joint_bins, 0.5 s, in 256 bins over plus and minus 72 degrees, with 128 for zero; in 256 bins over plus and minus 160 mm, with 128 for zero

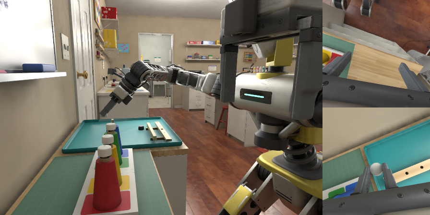R joints 114 69 -104 118 -118 77 69, 505 -336 149, 64 -21 -74, -31 -95 0, 27. L joints 138 57 -101 108 125 -110 55, 340 253 269, 0 0 -100, 0 100 0, 110. Torso joints 225. Base. Camera 535 459 304, -30 -94 -18, -95 31 0

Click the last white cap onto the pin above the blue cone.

132 105 133 139 134 140 150 0 128 128 128 128 128 128 128 255 128 128 128 128
